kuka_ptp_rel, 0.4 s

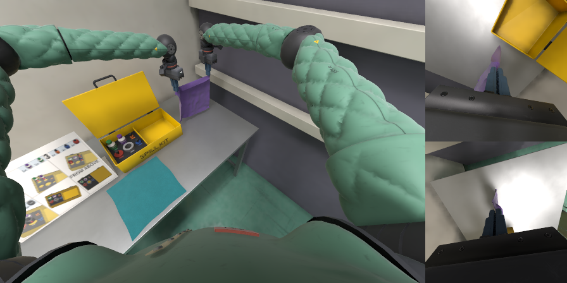R joints 94 13 -104 51 -78 82 -93, 1039 -58 301, 0 0 -100, -77 -64 0, 2. L joints 100 32 -109 88 -81 77 -160, 877 134 302, 0 0 -100, 55 84 0, 2. Torso joints 801. Base. Head -5 52. Camera 145 -5 752, 61 -6 -79, -9 -100 0

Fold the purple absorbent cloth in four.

R: GRIP(5.2)
L: GRIP(5.3)
